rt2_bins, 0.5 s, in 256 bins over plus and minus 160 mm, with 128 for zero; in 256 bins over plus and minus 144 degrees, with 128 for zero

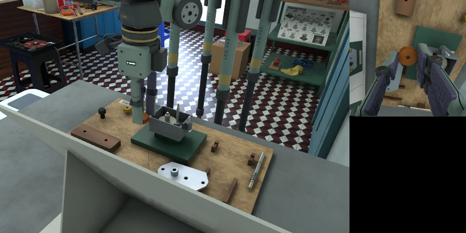R 651 289 125, 0 0 -100, -88 -47 0, 28. Camera 966 666 437, -62 -56 -55, -69 72 5

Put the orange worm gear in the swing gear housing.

0 72 147 149 128 128 129 255
